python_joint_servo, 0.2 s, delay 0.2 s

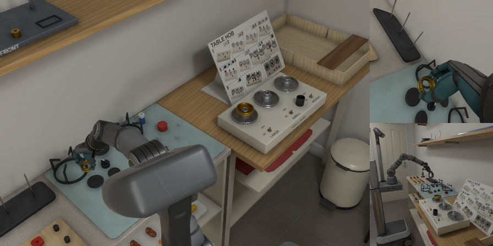R joints 11 34 -1 85 35 32 -53, 611 -51 136, 1 0 -100, 96 29 1, 37, tips 13 12 105, 18 63 105, 3 62 105. Torso joints 584. Base. Camera -307 378 1159, 53 -53 -66, -72 -69 -3
arm.servo_j([0.192, 0.594, -0.020, 1.481, 0.606, 0.558, -0.933])
arm.gripper.move(0.037)
arm.move_thumb(0.013, 0.012, 0.105)
arm.move_index(0.018, 0.063, 0.105)
arm.move_middle(0.003, 0.062, 0.105)
torso.move(0.584)
base.move(0.000, 0.000, 0.000)

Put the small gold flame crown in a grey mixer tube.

arm.servo_j([0.368, 0.527, -0.063, 1.569, 0.657, 0.552, -0.974])
arm.gripper.move(0.023)
arm.move_thumb(0.013, 0.026, 0.102)
arm.move_index(0.017, 0.053, 0.103)
arm.move_middle(0.003, 0.058, 0.104)
